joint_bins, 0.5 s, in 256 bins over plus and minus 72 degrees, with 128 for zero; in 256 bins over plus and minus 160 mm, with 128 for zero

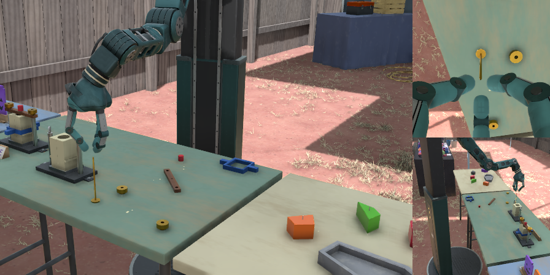R joints -1 36 57 -35 -72 -118, 610 -54 149, 0 0 -100, -55 84 0, 18, tips 0 -17 152, 14 8 152, -15 9 152. Torso joints 825. Base. Camera 1579 559 555, -90 -30 -32, -33 95 2

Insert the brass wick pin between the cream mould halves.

128 130 122 128 132 130 31 128 128 128 128 128 128 128 128 128 128 128 128 128
